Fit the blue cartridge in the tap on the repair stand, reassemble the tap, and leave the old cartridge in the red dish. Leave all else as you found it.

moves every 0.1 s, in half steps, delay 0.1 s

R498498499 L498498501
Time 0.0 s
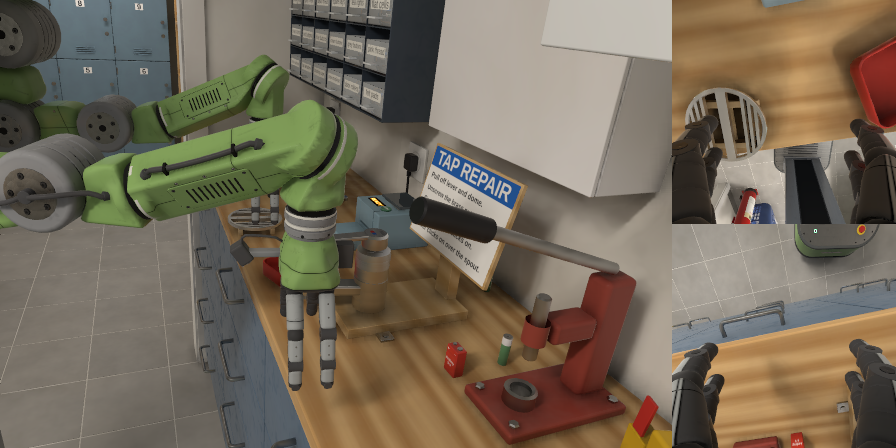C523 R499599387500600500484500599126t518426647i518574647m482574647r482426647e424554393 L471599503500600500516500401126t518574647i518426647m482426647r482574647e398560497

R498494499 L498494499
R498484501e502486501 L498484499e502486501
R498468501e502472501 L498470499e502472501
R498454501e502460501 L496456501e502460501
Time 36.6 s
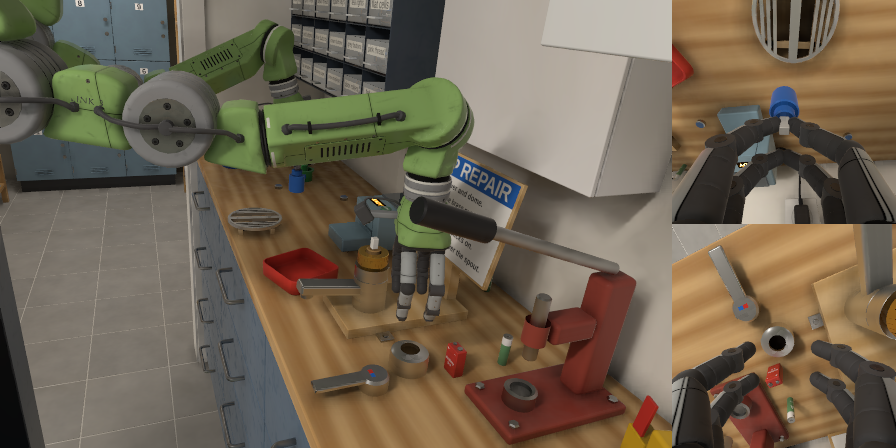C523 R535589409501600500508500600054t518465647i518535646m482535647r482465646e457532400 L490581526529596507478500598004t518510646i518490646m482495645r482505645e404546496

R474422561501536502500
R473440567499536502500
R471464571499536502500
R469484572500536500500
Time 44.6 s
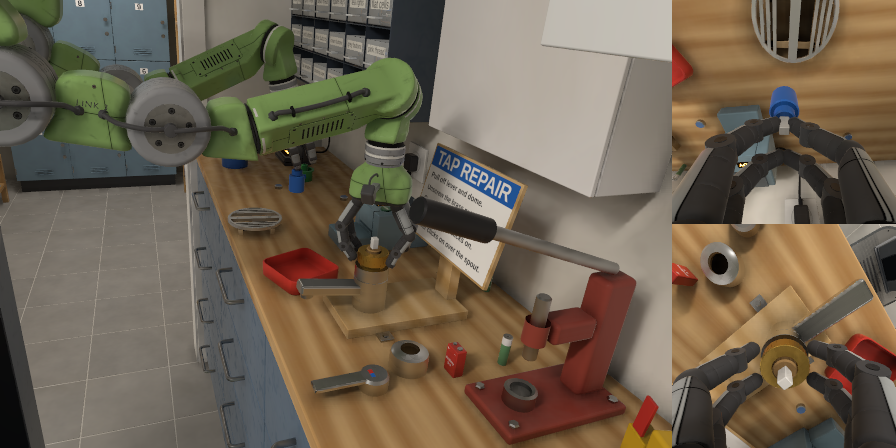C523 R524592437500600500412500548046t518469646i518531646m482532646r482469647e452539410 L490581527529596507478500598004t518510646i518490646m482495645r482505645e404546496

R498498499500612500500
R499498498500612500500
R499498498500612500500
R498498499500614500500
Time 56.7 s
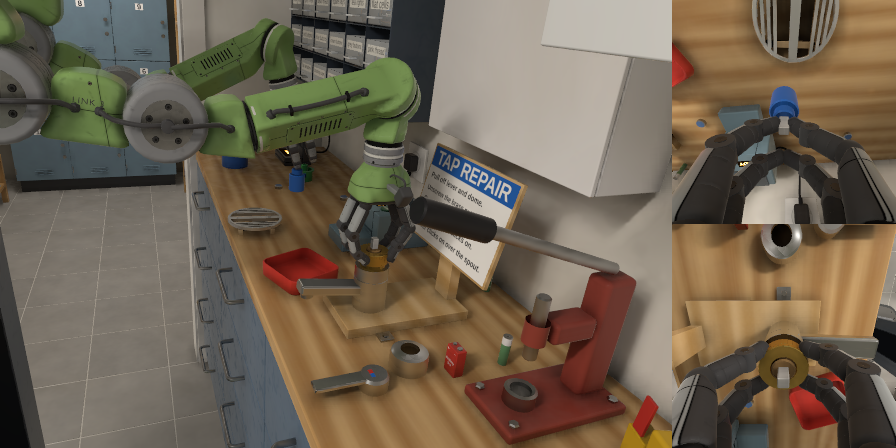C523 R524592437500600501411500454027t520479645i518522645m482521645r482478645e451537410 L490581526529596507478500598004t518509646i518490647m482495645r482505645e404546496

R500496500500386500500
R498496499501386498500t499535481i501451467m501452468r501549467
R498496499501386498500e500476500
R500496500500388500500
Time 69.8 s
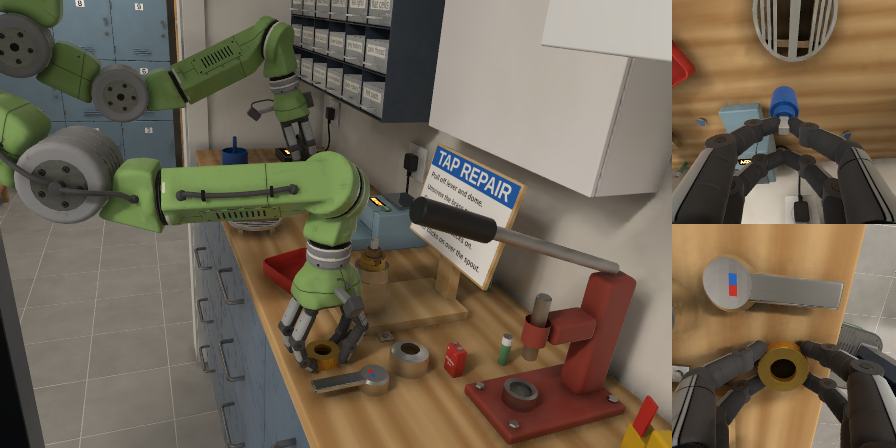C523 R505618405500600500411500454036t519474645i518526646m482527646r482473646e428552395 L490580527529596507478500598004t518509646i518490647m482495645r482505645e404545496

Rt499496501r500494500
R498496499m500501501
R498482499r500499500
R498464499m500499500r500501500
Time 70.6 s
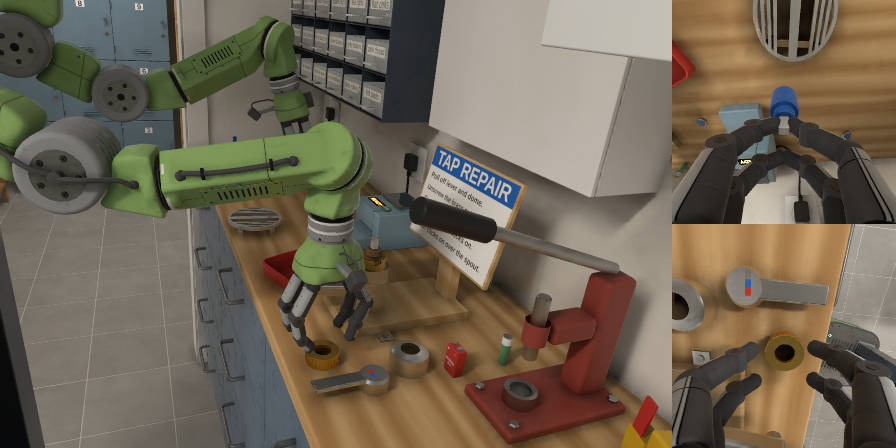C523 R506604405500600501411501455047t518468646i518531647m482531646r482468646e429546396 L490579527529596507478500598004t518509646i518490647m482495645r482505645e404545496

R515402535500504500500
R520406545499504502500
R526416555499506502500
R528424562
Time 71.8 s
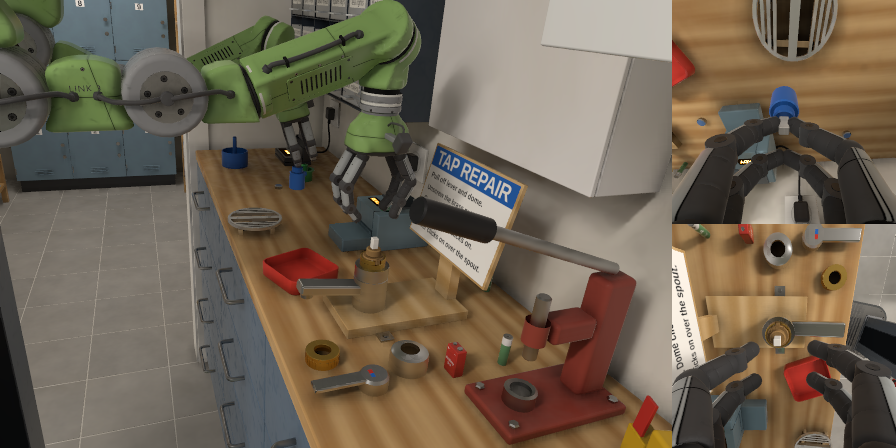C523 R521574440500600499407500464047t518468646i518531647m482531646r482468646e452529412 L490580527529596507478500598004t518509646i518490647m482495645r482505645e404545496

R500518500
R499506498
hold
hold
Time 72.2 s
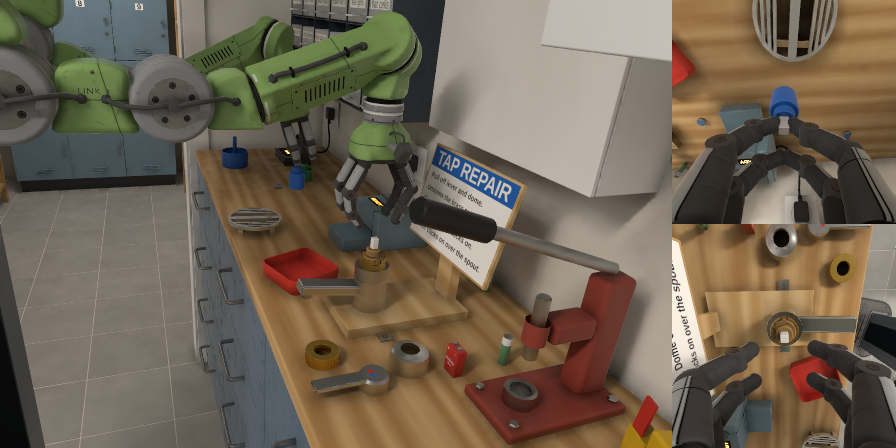C523 R522577442500600500406500465047t518468646i518531647m482531646r482468646e452531412 L490579527529596507478500598004t518509646i518490647m482495645r482505645e404545496

R496520499500502500500t500502500i500498500m500498500r500502500
R495538496t500507500i500495500m500493500r500507500
R495542496m500494500r500510500
R497530497i500495500r500504500
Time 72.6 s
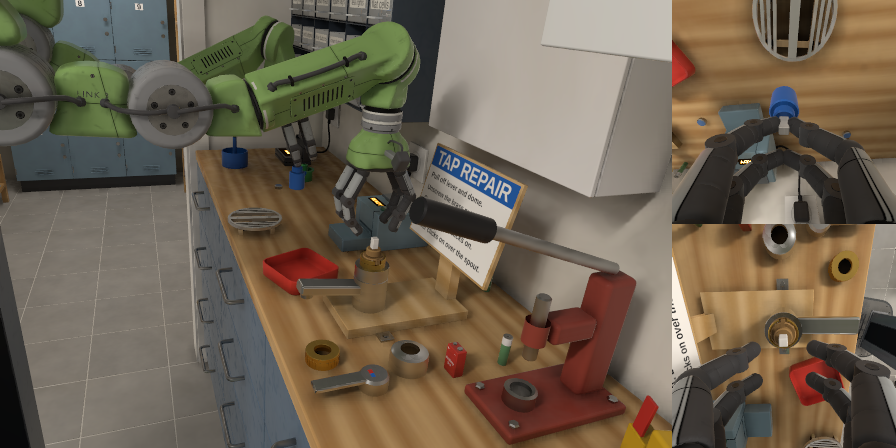C523 R522582441500600500406500466040t518473646i518529647m482528646r482472646e452535412 L490580527529596507478500598004t518509646i518490647m482495645r482505645e404545496

R496518499t500504500i500495500m500495500r500504500
Ri500495500r500503500
Rt500505498i500493498m500493498r500507498
R499498498t500516494i500477491m500477491r500524491
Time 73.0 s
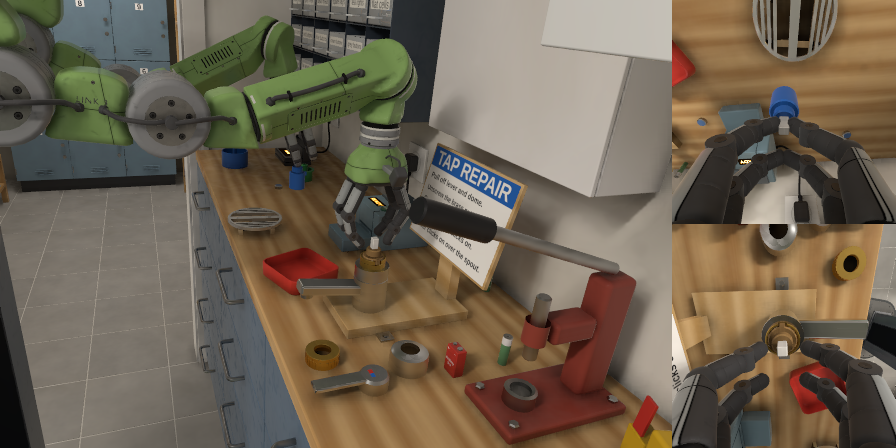C523 R522586442500600500406500466029t518478646i518523646m482522646r482477646e451536412 L490579527529596507478500598004t518509646i518490647m482495645r482505645e404545496

Rt500502499i500496499m500496499r500503499
Rt500495503i500506503m500506503r500493503
Rt500491504i500512505
R499500498i500507502
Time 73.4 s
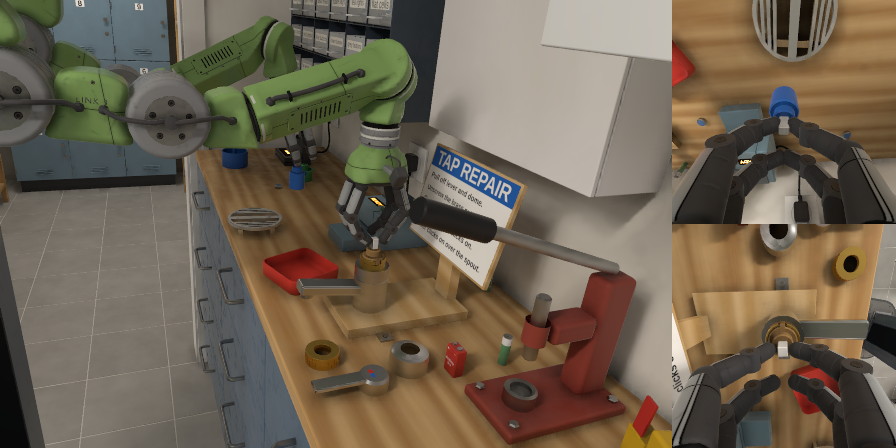C523 R522586441500600500406500466017t518482645i518515645m482514644r482485644e451536412 L490580527529596507478500598004t518509646i518490647m482495645r482505645e404545496

Rt500499500i500502500
hold
Rm500501500
hold
Rt500505500i500496500m500495500r500505500
hold
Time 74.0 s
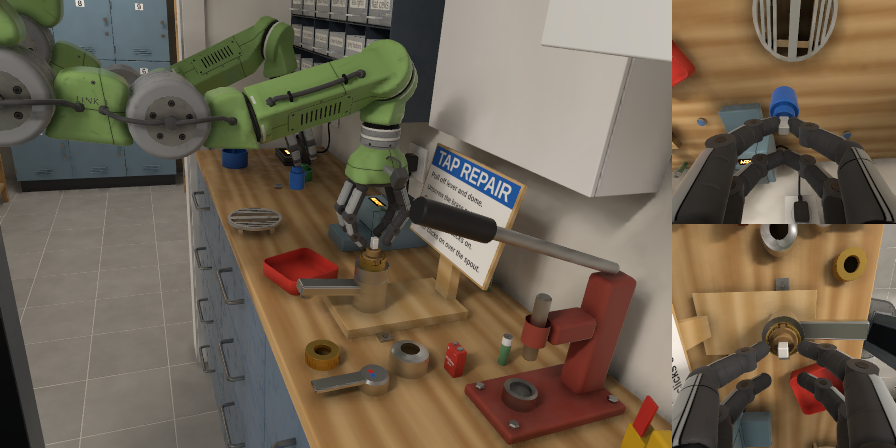C523 R522586441500600500406500466027t518479647i518521646m482521647r482478647e451536412 L490580527529596507478500598004t518509646i518490647m482495645r482505645e404545496

Rt500505500i500496500m500495500r500505500
Rt500505500i500495500m500495500r500505500
Rt500505500m500495500r500505500
Rt500505500i500495500m500495500r500505500
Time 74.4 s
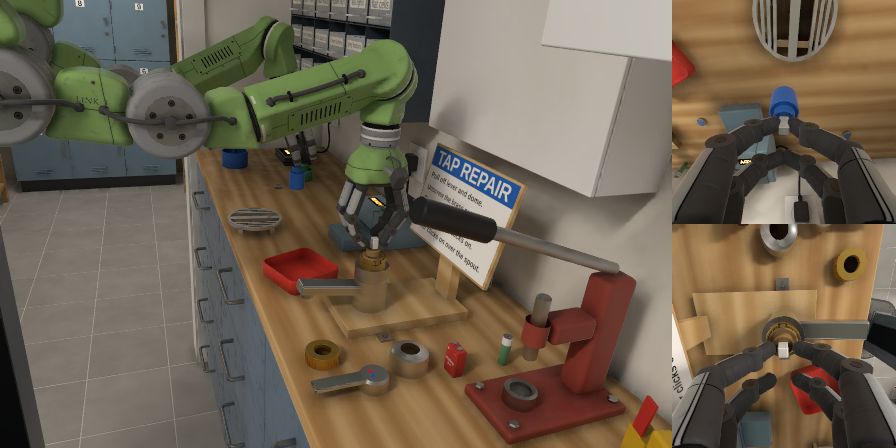C523 R522586441500600500406500466013t518487647i518515646m482514647r482486647e451536412 L490580527529596507478500598004t518509646i518490647m482495645r482505645e404545496

Rt500505500i500495500m500495500r500505500
Rt500505500i500495500m500495500r500505500
Rt500499500i500499500m500494500r500505500
Rm500494500r500505500
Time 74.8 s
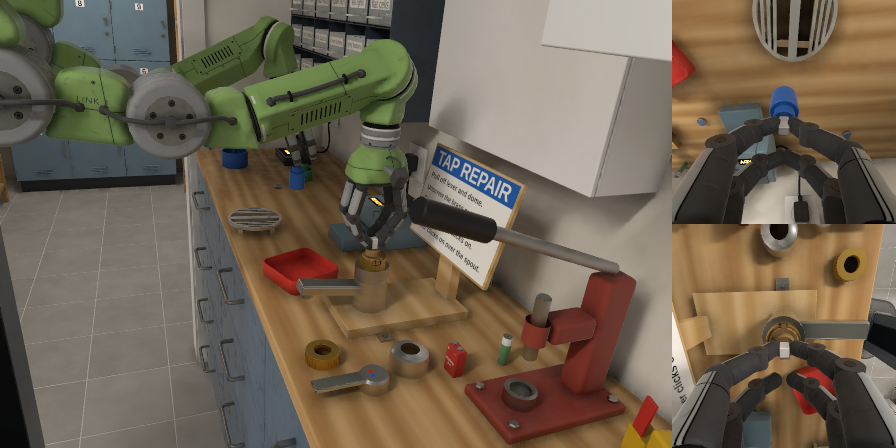C523 R522586441500600500406500466008t518489647i518513647m482508647r482491647e451536412 L490580527529596507478500598004t518509646i518490647m482495645r482505645e404545496

Rt500503499i500497499m500498499r500501499
Rt500513495i500485494m500488493r500512494
Rt500520491i500474487m500477486r500523486
Rt500524487i500467481m500471481r500530481
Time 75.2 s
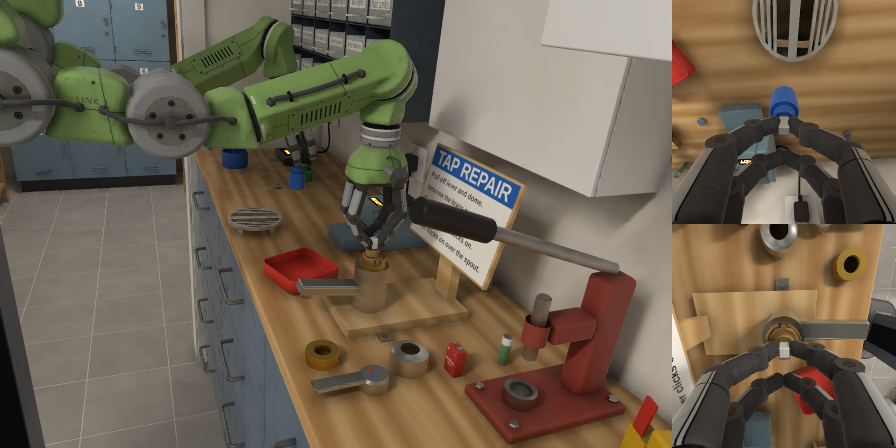C523 R522586441500600500406500466005t518490647i518511647m482505646r482493646e451536412 L490580527529596507478500598004t518509646i518490647m482495645r482505645e404545496

R498492499i500468481
R496482499r500528483
R496468499t500522488
R497456497
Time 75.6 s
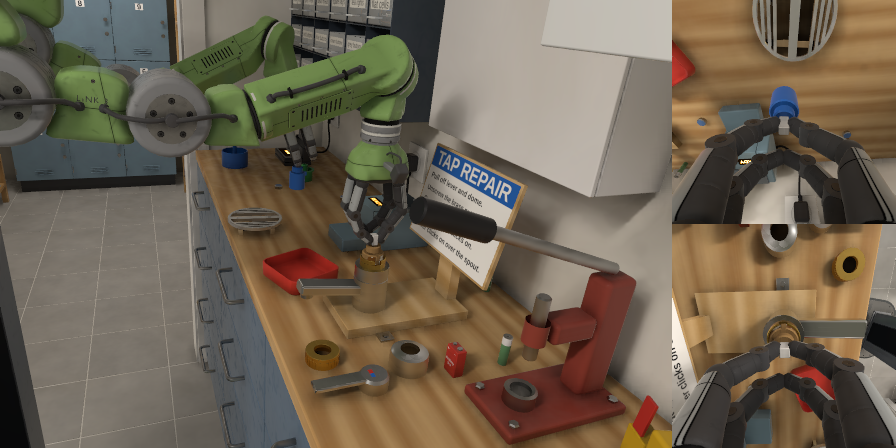C523 R522584441500600500406500466004t518491646i518511646m482504645r482495645e451535412 L490580527529596507478500598004t518509646i518490647m482495645r482505645e404545496

R496442501
R493434504
R482442513
R467462528
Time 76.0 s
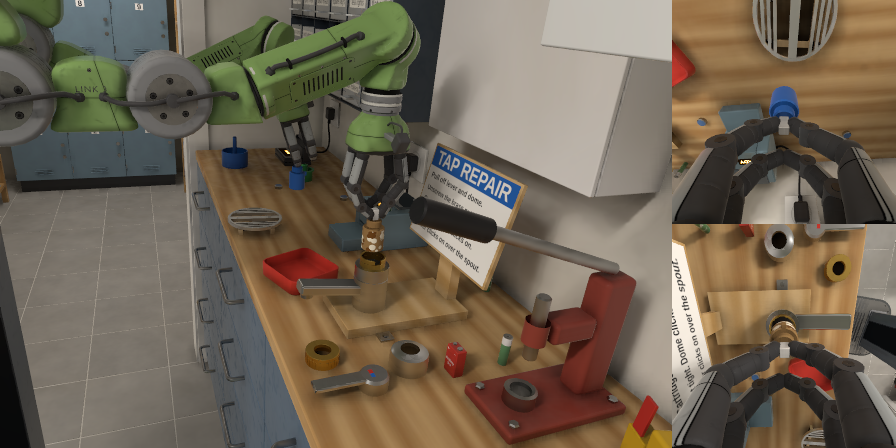C523 R521572442500600501406501466004t518491646i518511646m482504645r482495645e452530412 L490580527529596507478500598004t518509646i518490647m482495645r482505645e404545496

R450490544
R438514557
R432534564
R429548565
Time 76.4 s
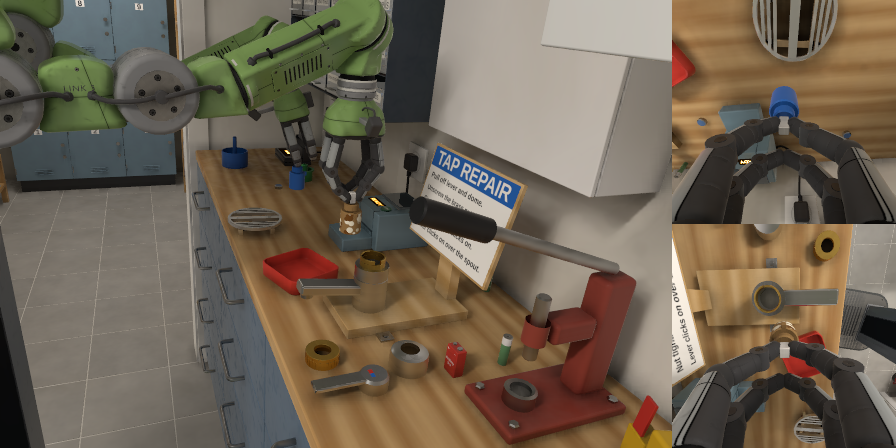C523 R509573454500600500406500466004t518491647i518511646m482504645r482495645e444531416 L490579527529596507478500598004t518509646i518490647m482495645r482505645e404545496

R433558560
R438564557
R446564549500500500500
R455560539
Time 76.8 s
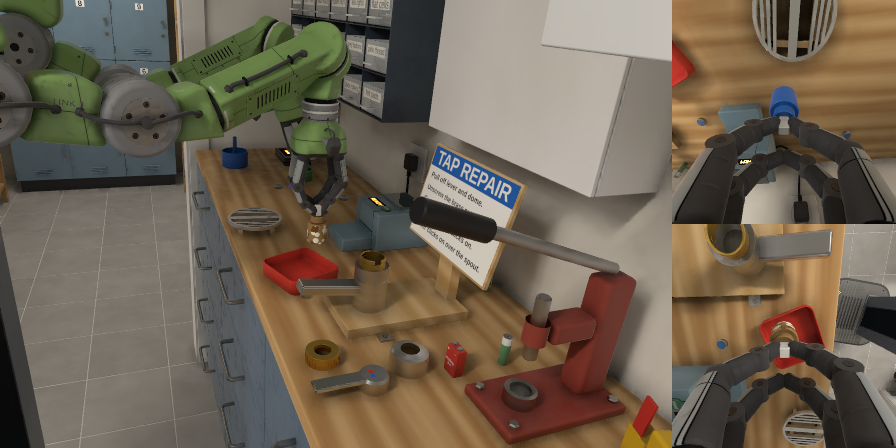C523 R496586466500600500406500466004t518491646i518511646m482504645r482495645e437541419 L490580527529596507478500598004t518509646i518490647m482495645r482505645e404545496

R468550524e482520503
R482540513e487512501
R490526505e496512501 Le502498501
hold
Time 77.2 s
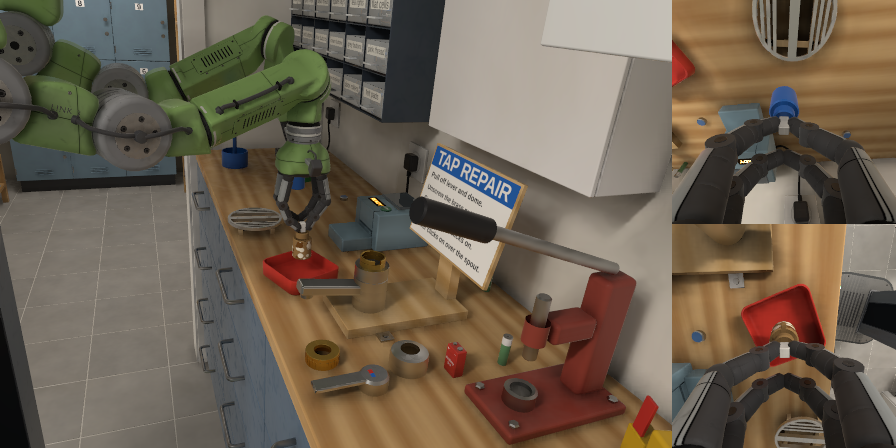C523 R492595470500600499406500466004t518491646i518511646m482504645r482495645e435545420 L490580527529596506478500598004t518509646i518490647m482495645r482505645e404545496

hold
R499498498
hold
R499508498
R499526498
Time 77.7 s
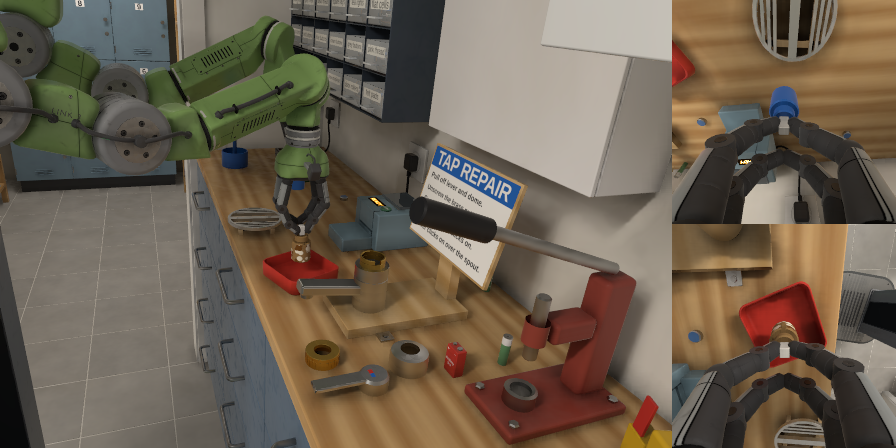C523 R492595470500600500406500466004t518491646i518511646m482504645r482495645e435545420 L490580527529596506478500598004t518509646i518490647m482495645r482505645e404545496

R497536497
R499532498
R499524498
R499516498
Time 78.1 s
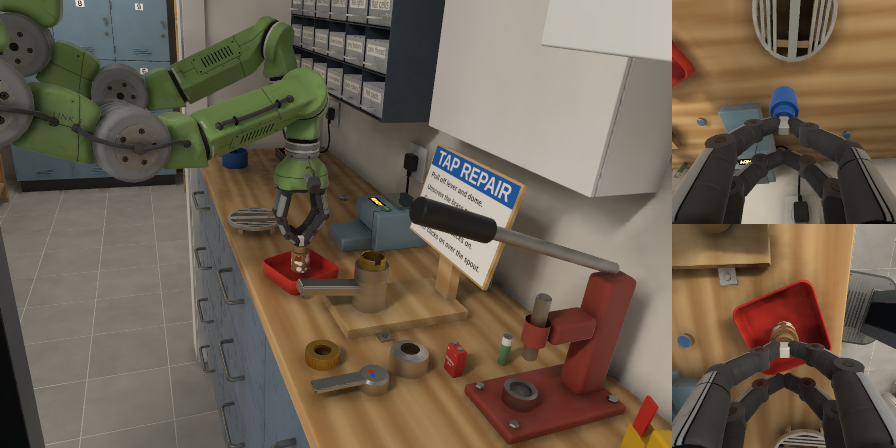C523 R492601470500600500406500466004t518491646i518511646m482504645r482495645e434548419 L490580527529596507478500598004t518509646i518490647m482495645r482505645e404545496

R499508498
hold
hold
R496500499t500517492i500475487m500478488r500522488
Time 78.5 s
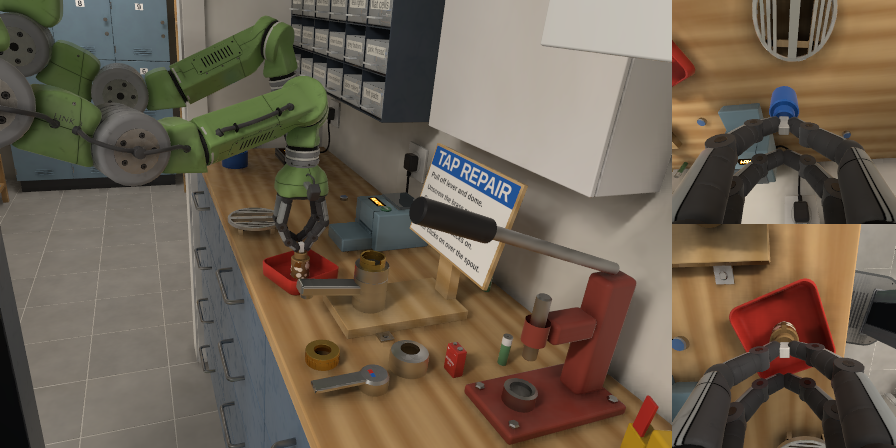C523 R492604470500600500406500466004t518491647i518511646m482504645r482495645e434549419 L490580527529596507478500598004t518509646i518490647m482495645r482505645e404545496

Rt500506498i500491497m500492497r500508497
R499500498t500499500i500501500m500501500r500499500
R499500498t500499500
Rt500499499i500502499m500501499r500499499
Rt500498499m500502499r500498499
Rt500495500i500505500m500507500r500494500
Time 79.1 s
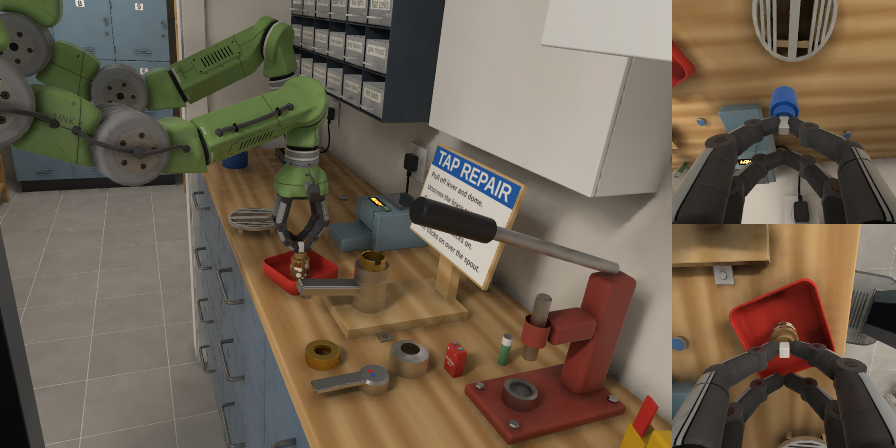C523 R492604470500600500406500466008t518489647i518513647m482507646r482492646e434549419 L490580527529596507478500598004t518509646i518490647m482495645r482505645e404545496

Rt500489500i500511500m500514501r500488501
Rt500485500i500515500m500518501r500483501
Rt500485500i500516500m500519501r500482501
Ri500510500
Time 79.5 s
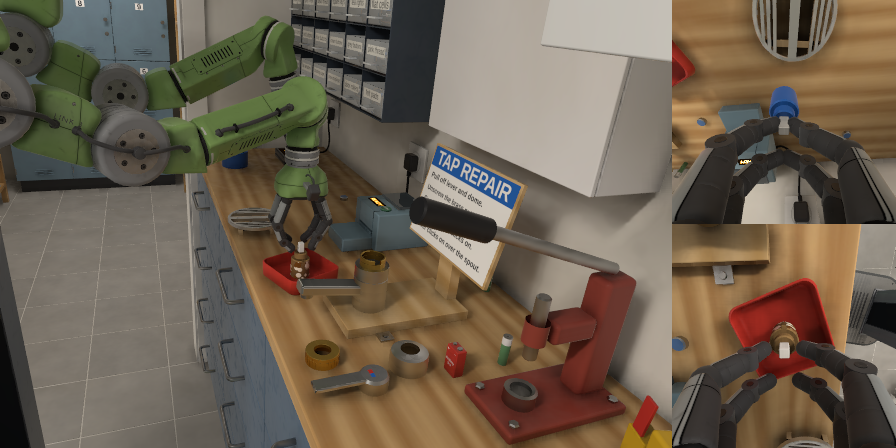C523 R492604470500600500406500466034t518475647i518525646m482522646r482478646e434549419 L490580527529596507478500598004t518509646i518490647m482495645r482505645e404545496

hold
Ri500501500r500497500
Rr500498500
R499496498
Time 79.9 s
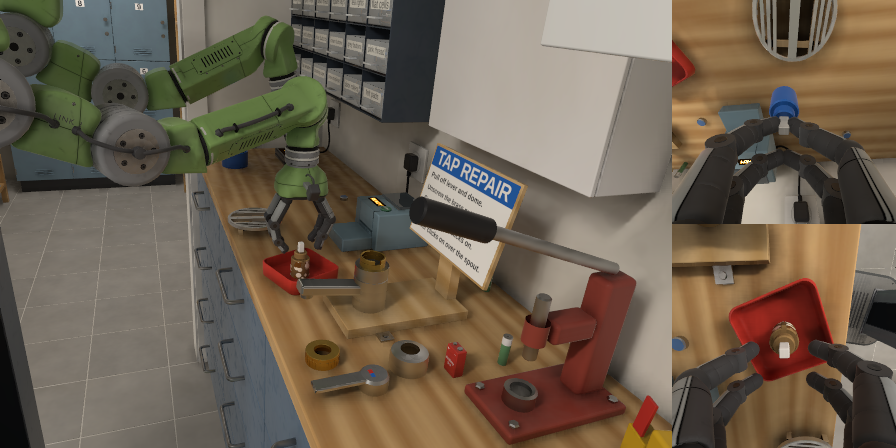C523 R492604470500600500406500466048t518468647i518532646m482531647r482469646e434549419 L490580527529596506478500598004t518509646i518490647m482495645r482505645e404545496

R499480498
R497462495500502500500 L497498495500502500500
R497454482500508500500 L501496488500514500500
R498454464500514500500 L507496475500528500500
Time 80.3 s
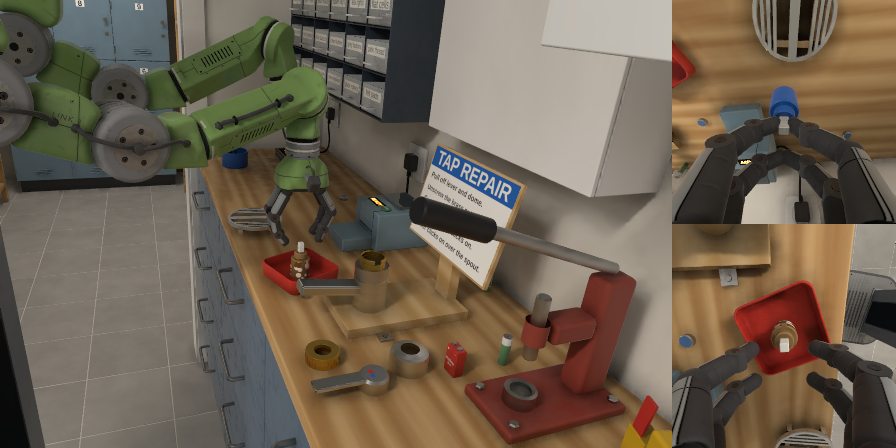C523 R492599470500600500406500467048t518468647i518532646m482532647r482468646e434547419 L490580526529596506479500598004t518509646i518490647m482495645r482505645e404545496

R500458435500520500500 L515490454500536500500
R501462411500522500500 L521486435500536500500
R501468396499522502500 L526482416500536500500
R500472390499522502500 L532480403500536500500
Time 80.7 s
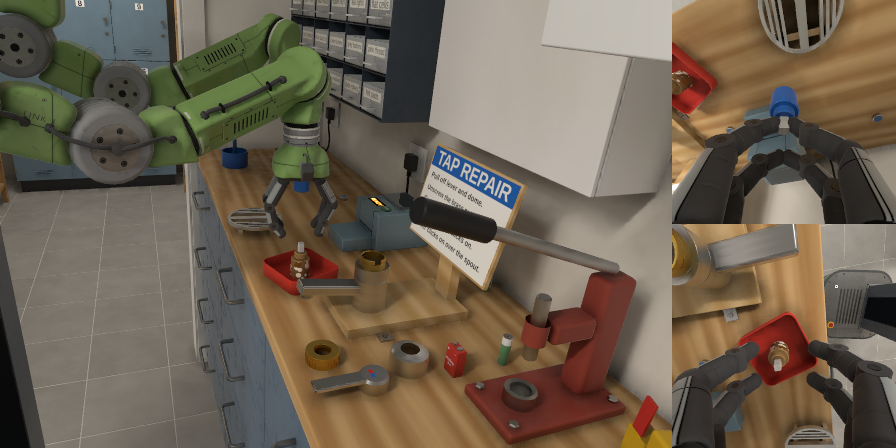C523 R492590453501600501402501483048t518468647i518532646m482532647r482468646e430546410 L495577514529596498507500600004t518509646i518490647m482495645r482505645e407543495

R501476388499522502500 L538480396501536498500
R501478388498522499500 L538482396498536499500
R501480388498524499500 L535484398498536499500
R501482388498524501500 L535484398498536499500
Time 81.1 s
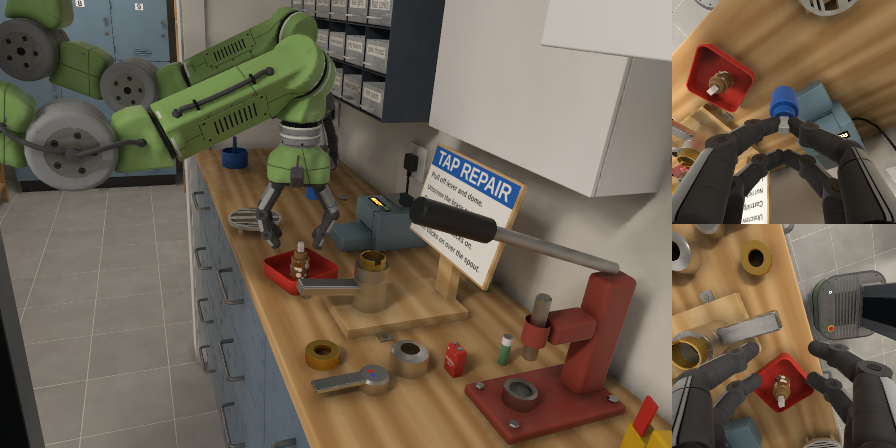C523 R493585430501600501400501499048t518468647i518532646m482532647r482468646e424545401 L503574492528596491533500594004t518509646i518490647m482495645r482505645e414541492

R501484388498522501500 L535486398500536500500
R502484392498522501500 L537486398501536498500
R500486404498524501500 L537488398499536498500
R500490419498524499500 L535488398498534499500
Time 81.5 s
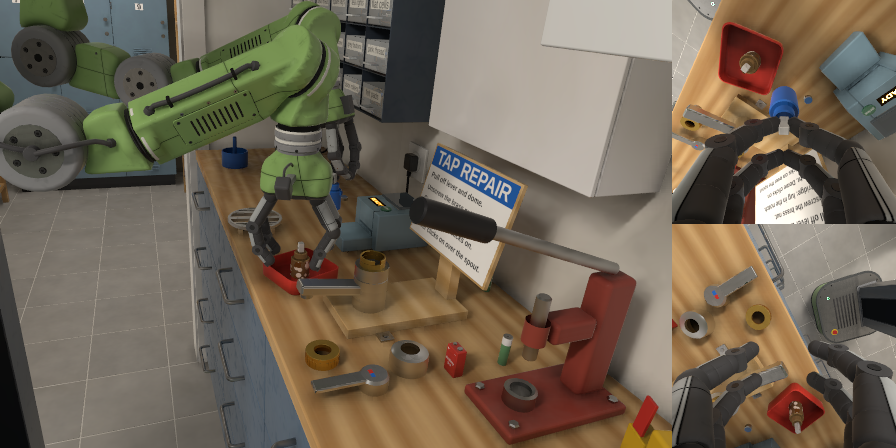C523 R494582411500600501401500513048t518468647i518532646m482532647r482468646e421543396 L510572473525596485553499585004t518509646i518490647m482495645r482505645e421538488

R499494439498522499500 L535490398498536499500
R498494458500520500500 L537492400498536499500
R498496479499514502500 L536496404498536499500
R498498493 L534498410499536498500e550466464
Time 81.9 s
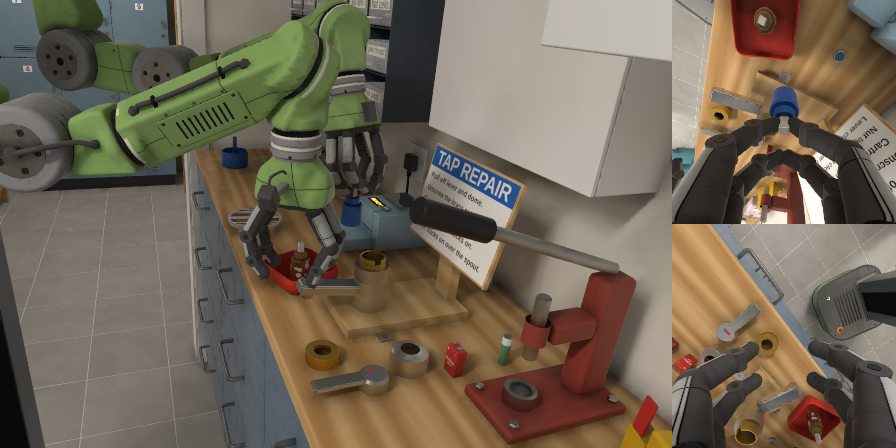C523 R494581399501600501404500528048t518468647i518532646m482532647r482468646e420542394 L518570452519596479573500568004t518509646i518490647m482495645r482505645e432534481

L528502425499536498500
L521506441499534498500
L513512462498534499500
L508512479499532498500
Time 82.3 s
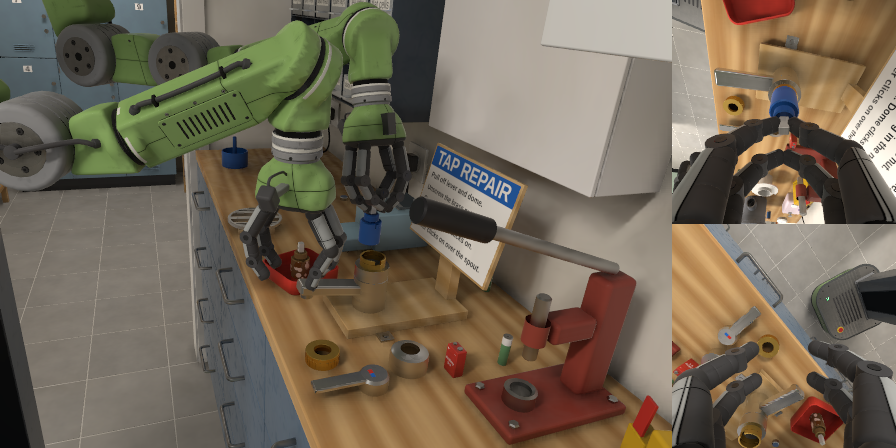C523 R494581398500600500404500530048t518468647i518532646m482532647r482468646e420542393 L524572435512596474590500544004t518509646i518490647m482495645r482505645e443526473

L502506494499522498500
hold
L497498503
hold
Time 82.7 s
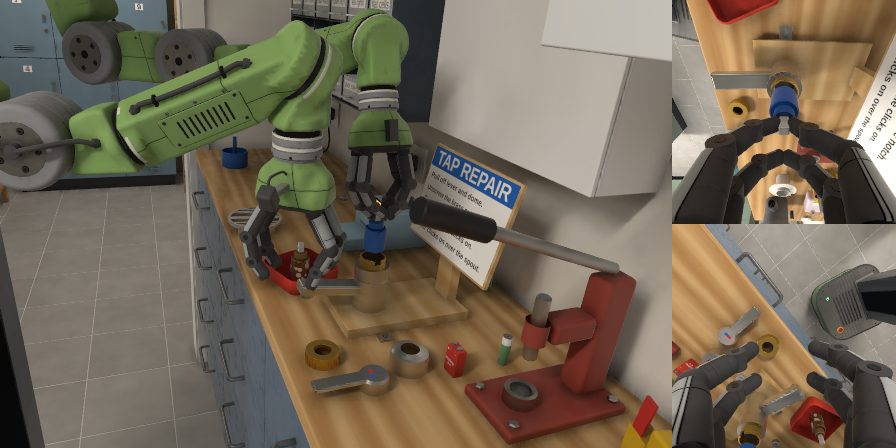C523 R494581398500600500404500530048t518468647i518532646m482532647r482468646e420542393 L525573434510596472594500535004t518509646i518490647m482495645r482505645e445526473

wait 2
L499500504
R497500503
hold
R497498503
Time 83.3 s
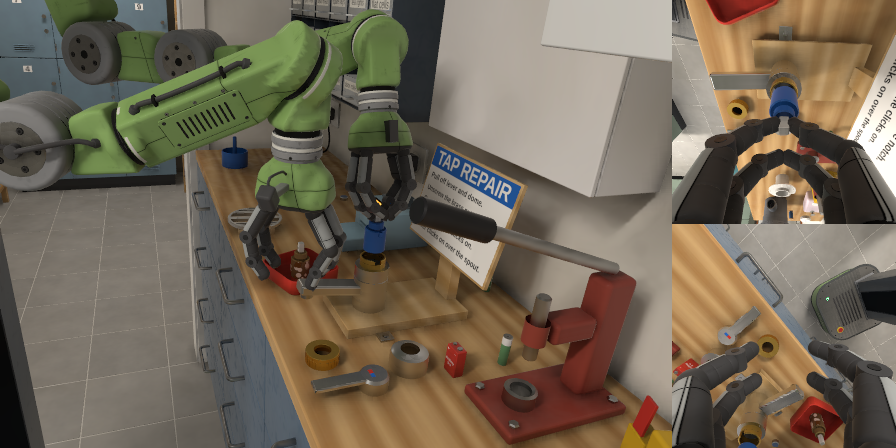C523 R494581399500600500404500530048t518468647i518532646m482532647r482468646e420542393 L525573434511596472594500535004t518509646i518490647m482495645r482505645e445526473

hold
hold
hold
L496502499
L496504499500502500500
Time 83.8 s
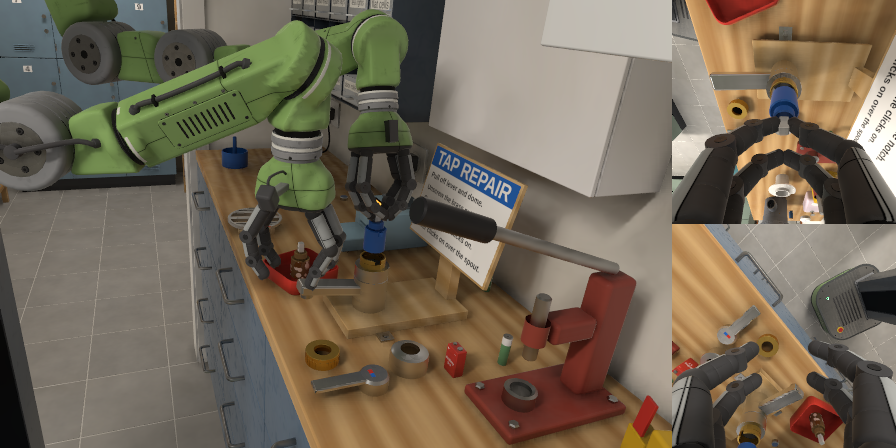C523 R494581399500600500404500530048t518468647i518532646m482532647r482468646e420542393 L525573434511596472594500535004t518509646i518490647m482495645r482505645e445526473

L498508499
L498508501
L498510501
L498508501
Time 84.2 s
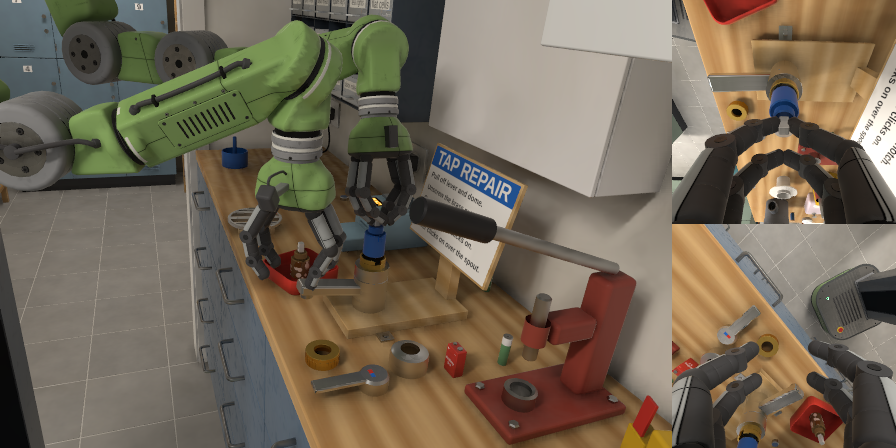C523 R494581399500600500404500530048t518468647i518532646m482532647r482468646e420542393 L525576434510596472594500535004t518509646i518490647m482495645r482505645e445527473

L498508501
L496510501
L496510501
L498510501
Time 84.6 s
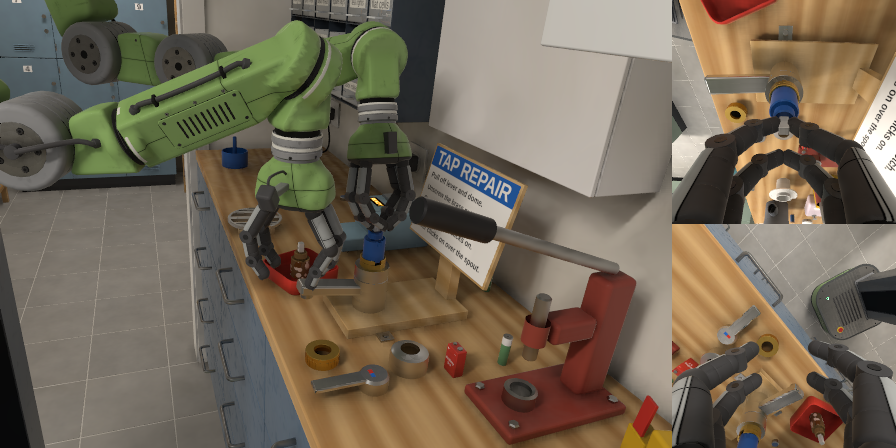C523 R494581399500600500404500530048t518468647i518532646m482532647r482468646e420542393 L525578434510596472594500535004t518509646i518490647m482495645r482505645e445528473

L497510503
L497510503
L498508501
L498508501
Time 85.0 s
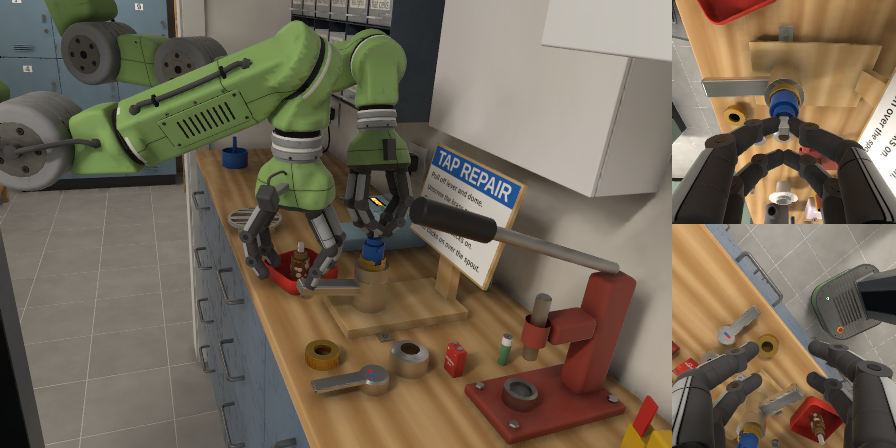C523 R494581399500600500404500530048t518468647i518532646m482532647r482468646e420542393 L525580434510596472594500534004t518509646i518490647m482495645r482505645e444529473

L498508501
L498510501
L498510501
L498510501
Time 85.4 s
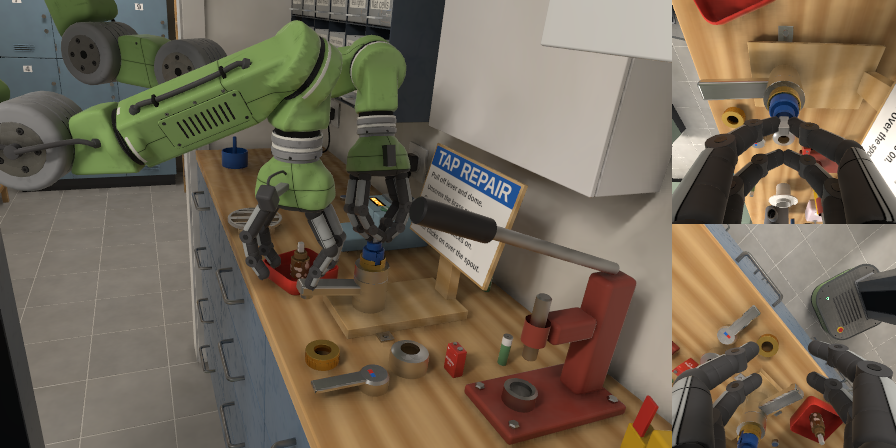C523 R494581399500600500404500530048t518468647i518532646m482532647r482468646e420542393 L525583434510596472594500534004t518509646i518490647m482495645r482505645e444530473

L498510501
L498508501
L496508501
L496506501
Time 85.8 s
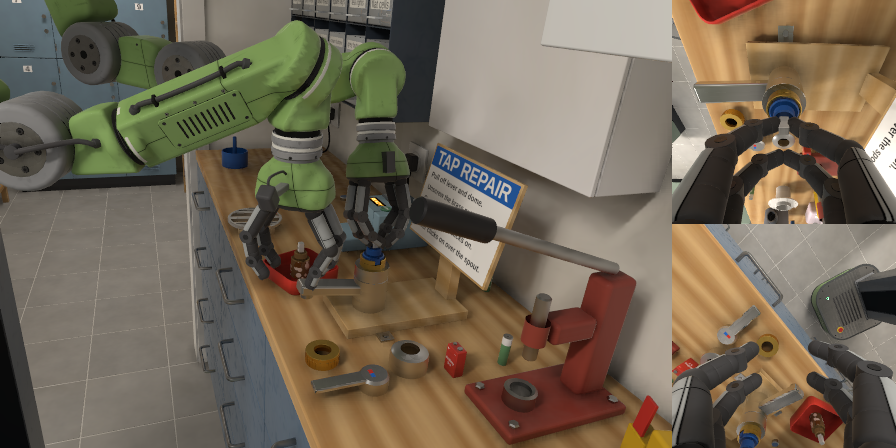C523 R494581399500600500404500530048t518468647i518532646m482532647r482468646e420542393 L525585434510596472594500535003t518509646i518490647m482495645r482505645e444531473

L498504501
hold
hold
L498498501
hold
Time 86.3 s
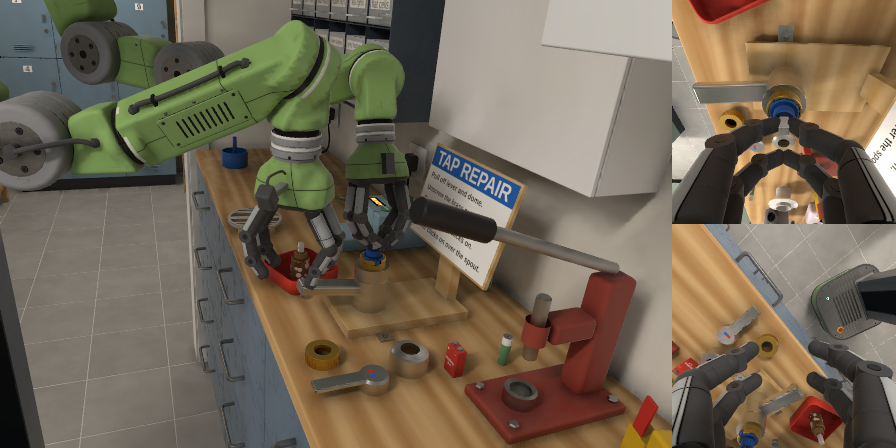C523 R494581399500600500404500530048t518468647i518532646m482532647r482468646e420542393 L525585434511596472594500535003t518509646i518490646m482495645r482505645e444531473

hold
hold
hold
L498500501t500485493i500522489m500518490r500482490
Lt500496499i500506498m500504498r500496498
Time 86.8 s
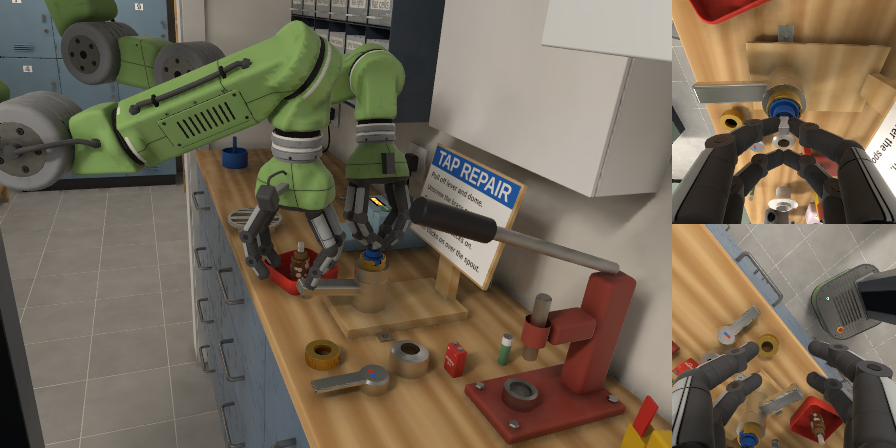C523 R494581399500600500404500530048t518468647i518532646m482532647r482468646e420542393 L525585434510596472594500535005t518510647i518489647m482494645r482505645e444531473

Lt500501500i500499500m500498500r500502500
Lt500501500i500499500m500497500r500503500
Lt500502500i500499500m500497500r500503500
Lt500502500i500498500m500497500r500503500
Lt500507499i500494499m500492500r500508500
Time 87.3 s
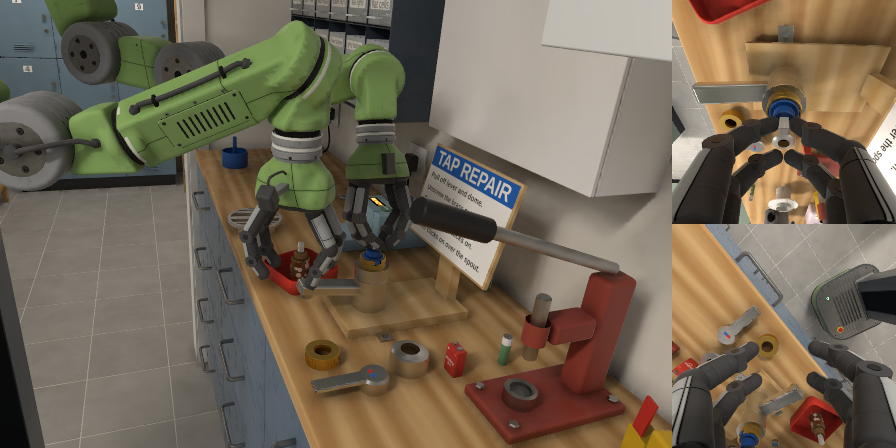C523 R494581399500600500404500530048t518468647i518532646m482532647r482468646e420542393 L525585434510596472594500535009t518512647i518487647m482491645r482509645e444531473

Lt500509499i500490499m500488501r500512501
Lt500507500i500493500
Lm500493501r500507501
L498492501m500497501r500503501
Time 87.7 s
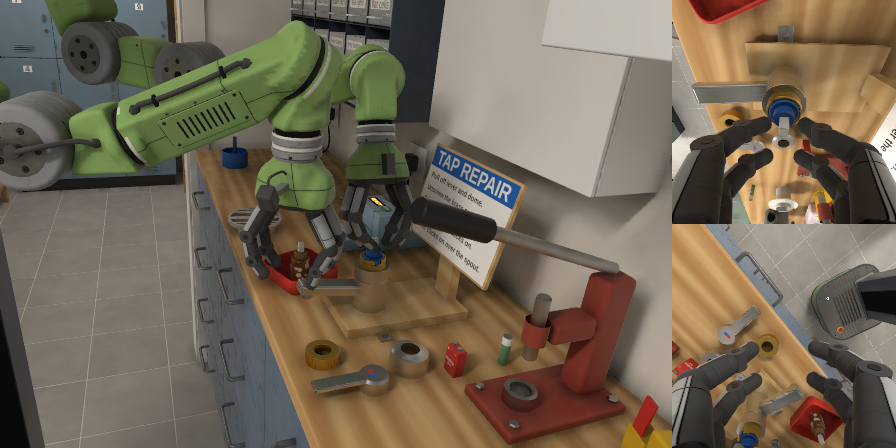C523 R494581399500600500404500530048t518468647i518532646m482532647r482468646e420542393 L525585434510596472594500535026t518521647i518479647m482480646r482520646e444531473

L498476501
R499502502500496500500 L496462505500498500500
R505516505500484500500 L492458514504494501500
R510534509498472499500 L485464529507490504500
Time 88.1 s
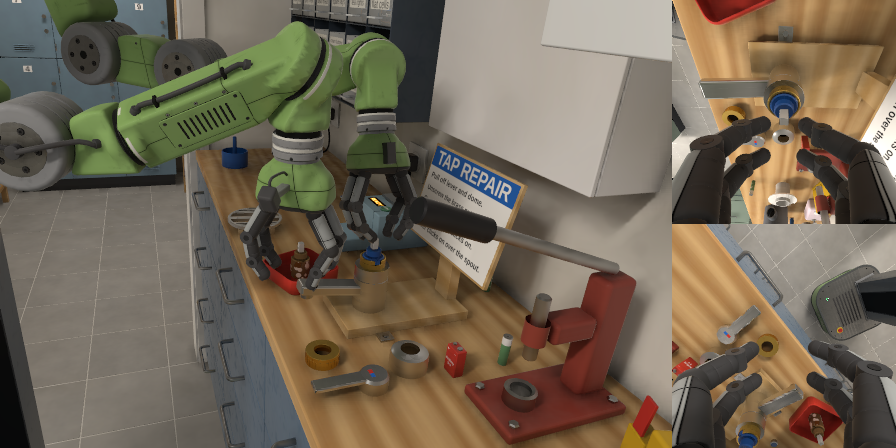C523 R494582399500600500403500525048t518468647i518532646m482532647r482468646e421542394 L525579435511596474593500536027t518521647i518479647m482478647r482522647e444529473

R518552511499466498500 L476474555509488505500
R525566513501466498500 L469486579511486505500
R528574518501466498500 L464496596511484505500
R528576518501468498500 L460504605510484507500
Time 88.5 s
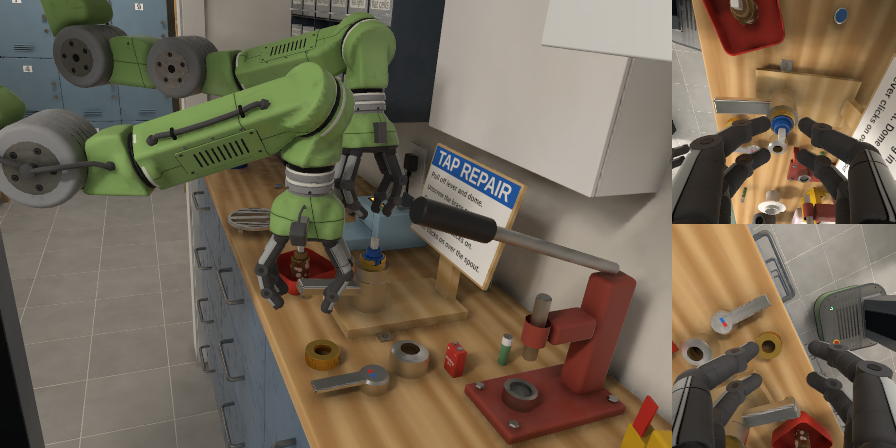C523 R499595402500600500400500501048t518468647i518532646m482532647r482468646e424548394 L519575450510598481589499546027t518521647i518479647m482478647r482522647e439530478

R523566515501468498500 L457508606512486508500
R518554511501466498500 L460510605512486508500
R514540508501466498500 L460512605512484508500
R509528505501470498500 L461514599512484510500e475496528
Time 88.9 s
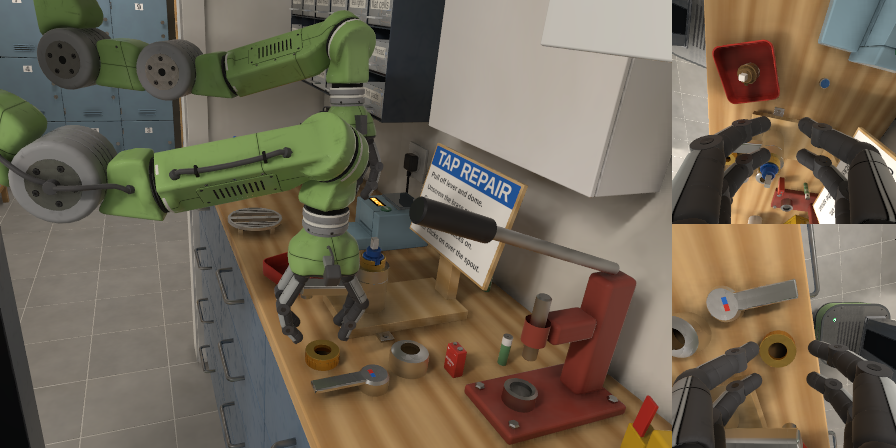C523 R504607404500600500402500480048t518468647i518532646m482532647r482468646e427551395 L512577469508599489584499554027t518521647i518479647m482478647r482522647e433532484

R503512503 L465514586512484510500
R498502501500494500500 L471512573512484510500
R498498499 L478508554510484509500
L486506535509486507500
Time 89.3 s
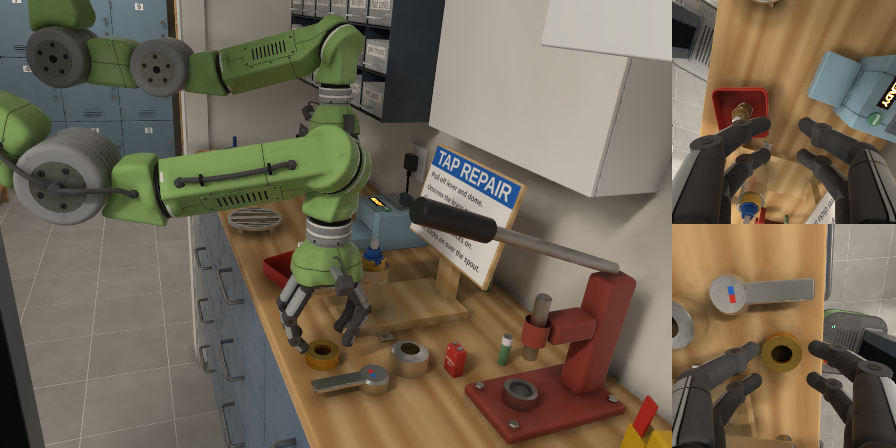C523 R505609405500600500405500469048t518468647i518532646m482532647r482468646e428552395 L506580486503600497577500563027t518521647i518479647m482478647r482522647e428531489

L493502517507492504500
hold
hold
hold
